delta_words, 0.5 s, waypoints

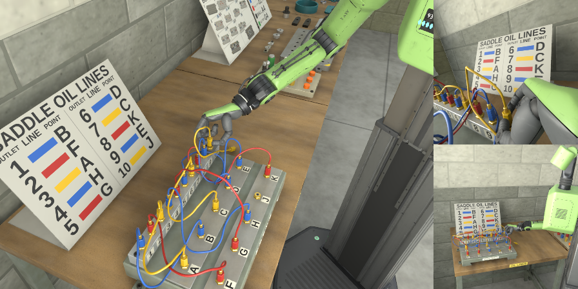R -7 608 693, -23 69 -69, -97 -14 18, 1, tips 20 35 106, 18 58 108, 7 45 63, -10 44 56. Base. Camera 706, 2 65 76, 100 -3 0

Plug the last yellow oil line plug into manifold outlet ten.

R right 3 down 17 away 5 tipright 1 close 1t500520487i505480487m500500500r500500500 B500500500
